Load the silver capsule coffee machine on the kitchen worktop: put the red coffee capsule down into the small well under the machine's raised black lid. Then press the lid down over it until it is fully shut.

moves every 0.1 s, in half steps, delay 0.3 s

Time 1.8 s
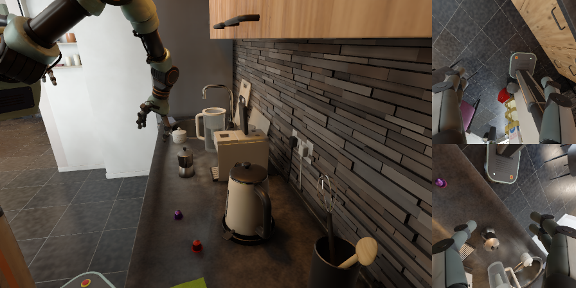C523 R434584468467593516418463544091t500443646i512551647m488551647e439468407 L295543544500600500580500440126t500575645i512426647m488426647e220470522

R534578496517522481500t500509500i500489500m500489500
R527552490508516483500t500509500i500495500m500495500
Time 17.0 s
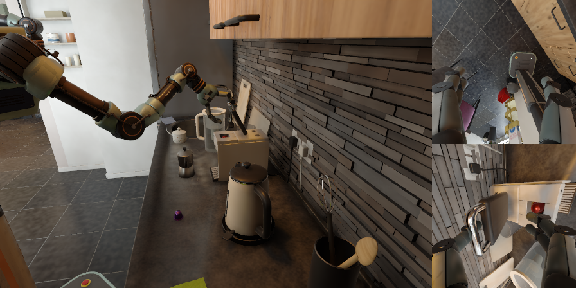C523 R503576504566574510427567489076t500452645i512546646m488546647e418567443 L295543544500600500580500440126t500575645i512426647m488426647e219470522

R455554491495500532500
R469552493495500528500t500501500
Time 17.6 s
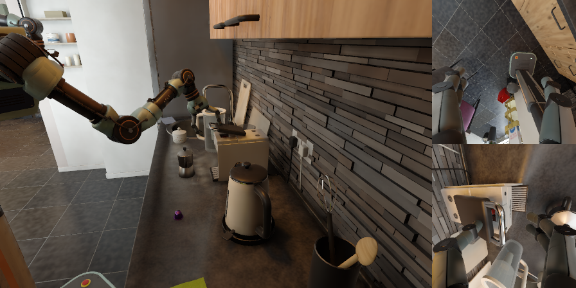C523 R486592502540591506410541486075t500454646i512546646m488546647e416570442 L295543544500600500580500440126t500575645i512426647m488426647e220470522

R499508498499500504500
hold
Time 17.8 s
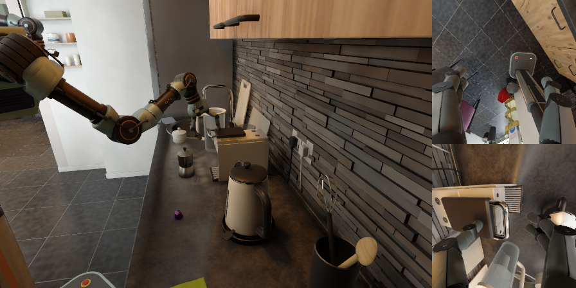C523 R485596501536593505408536487075t500454646i512546646m488546647e416570442 L295543544500600500580500440126t500575645i512426647m488426647e220470522

hold
hold
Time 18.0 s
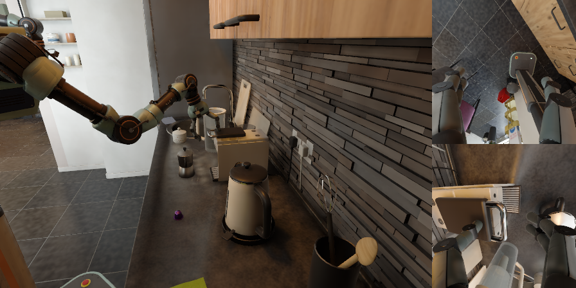C523 R485597501535594505407535487076t500453646i512546646m488546647e416570441 L295543544500600500580500440126t500575645i512426647m488426647e220470522

R500480498500500498500t500496500i500505500m500505500
R497454497501500494500t500485499i500513500m500513500
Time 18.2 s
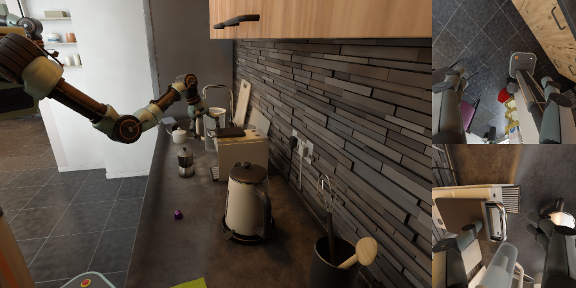C523 R485597501534594505407535486076t500453646i512546646m488546647e416569442 L295543544500600500580500440126t500575645i512426647m488426647e219470522

R489424495503500488500t500478499i500520500m500521500
R477414494504500484500t500477500i500523500m500522500
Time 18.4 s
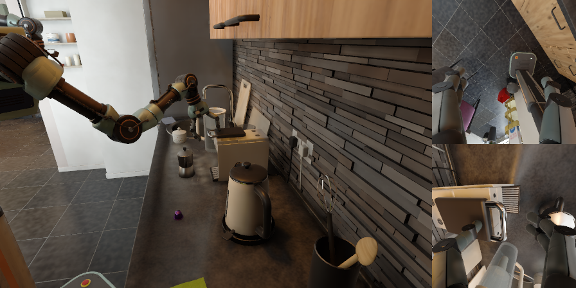C523 R485597501534594505407535486076t500453646i512546646m488546647e416569442 L295543544500600500580500440126t500575645i512426647m488426647e220470522

R473422494502500484500m500516500
R475438494501500488500t500494500m500508499
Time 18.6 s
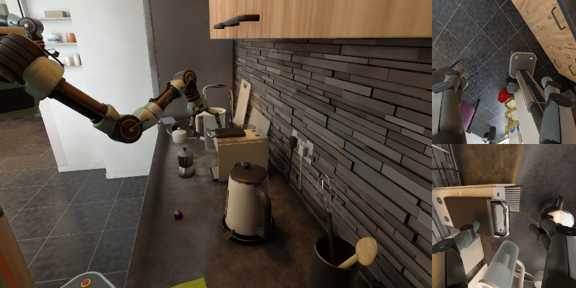C523 R485591501537593505408537487092t500444646i512554647m488554647e416569442 L295543544500600500580500440126t500575645i512426647m488426647e220470522

R487464495t500498500i500502500
R497488497500500498500
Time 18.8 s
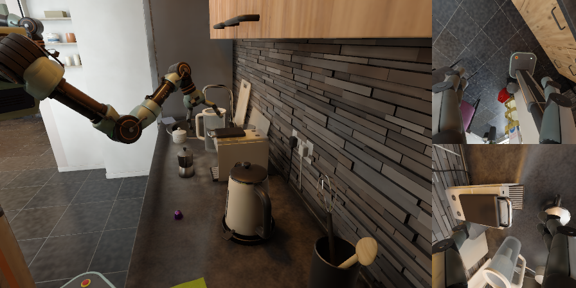C523 R482582501542590507411543487124t500429646i512569647m488569647e415569443 L295543544500600500580500440126t500575645i512426647m488426647e220470522

Rm500501500
hold
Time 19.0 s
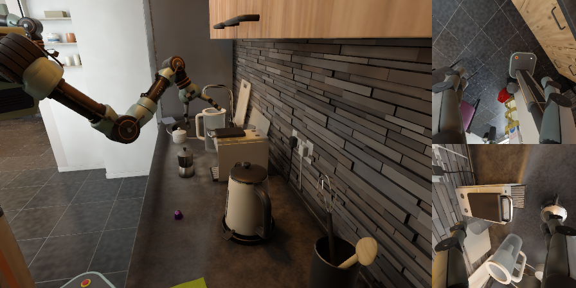C523 R480578501545589507412546487126t500426646i512573647m488573647e414570444 L295543544500600500580500440126t500575645i512426647m488426647e220470522

hold
hold
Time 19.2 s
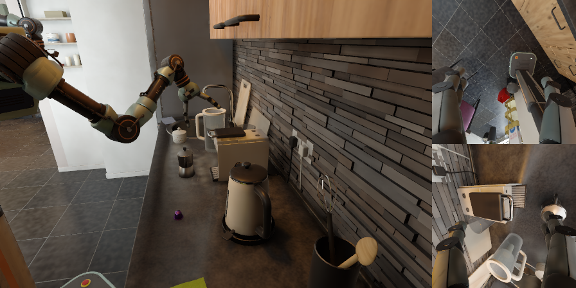C523 R480576501546588507412547487126t500425646i512574647m488573647e414570444 L295543544500600500580500440126t500575645i512426647m488426647e220470522

hold
hold
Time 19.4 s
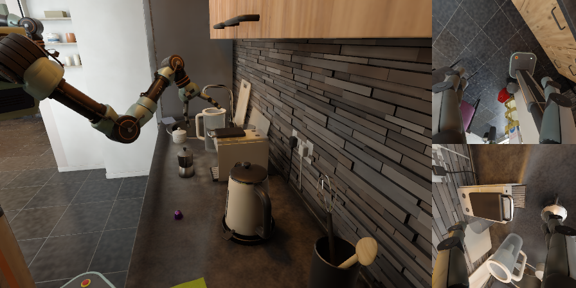C523 R480577501546589507412547487126t500424646i512574647m488574646e413570444 L295543544500600500580500440126t500575645i512426647m488426647e220470522

hold
hold
